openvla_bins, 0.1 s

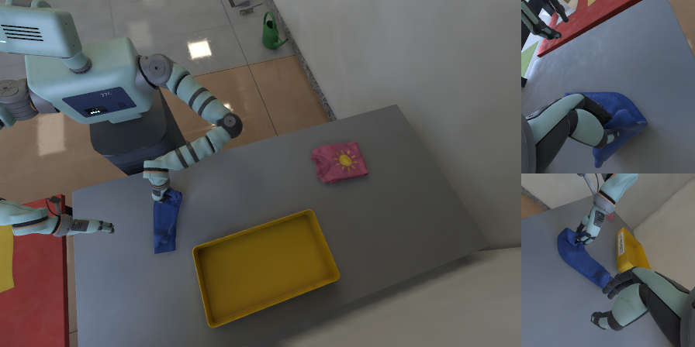R -544 191 835, -4 39 92, 100 4 2, 34, tips 12 16 104, 18 62 105, 4 63 105. L -374 76 969, 15 5 99, 49 -87 -3, 3, tips 13 -32 103, 17 -48 104, 3 -47 104. Base. Camera 998, 4 -39 -92

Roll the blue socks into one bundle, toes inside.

128 128 128 128 128 128 107 128 128 128 128 128 128 128 128 128 127 132 126 141 131 120 0 128 128 128 128 128 128 128 128 128 128 128 128
